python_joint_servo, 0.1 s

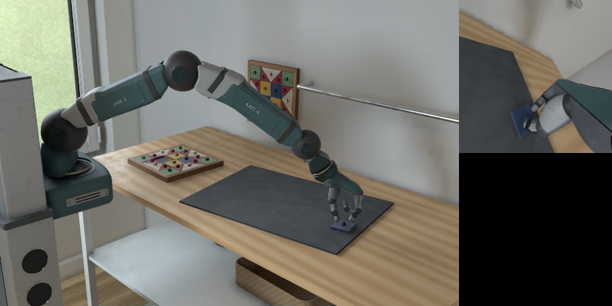R joints 42 57 71 16 0, 610 -469 38, 0 0 -100, 75 -66 0, 11, tips 15 28 124, 15 65 126, 7 43 74. Torso joints 572. Base. Camera -488 -1322 710, 60 73 -34, 77 -64 0
arm.servo_j([0.727, 0.989, 1.230, 0.278, -0.003])
arm.gripper.move(0.011)
arm.move_thumb(0.015, 0.028, 0.124)
arm.move_index(0.015, 0.065, 0.126)
arm.move_middle(0.007, 0.043, 0.074)
torso.move(0.572)
base.move(0.000, 0.000, 0.000)

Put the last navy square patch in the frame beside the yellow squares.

arm.servo_j([0.727, 1.004, 1.233, 0.260, -0.003])
arm.gripper.move(0.003)
arm.move_thumb(0.015, 0.033, 0.124)
arm.move_index(0.016, 0.059, 0.126)
arm.move_middle(0.007, 0.043, 0.073)
